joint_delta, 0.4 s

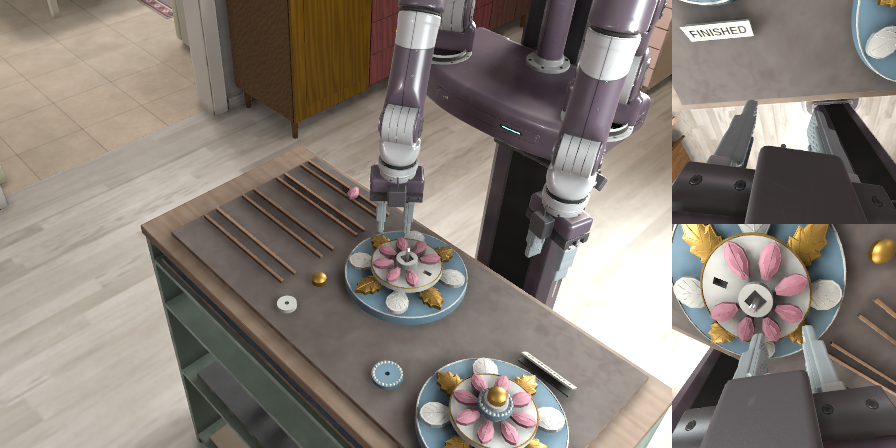R joints -30 26 44 80 0 31 -14, 405 13 995, 0 0 -100, 70 -72 0, 38. L joints 21 19 22 127 1 12 -37, 316 285 1034, 0 0 -100, -27 -96 0, 54. Torso joints 844. Base. Camera 1132 648 1834, -51 -56 -66, -74 67 0

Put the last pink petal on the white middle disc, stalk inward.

R608398589631493387494500 L500502497502498499502500 B500500500
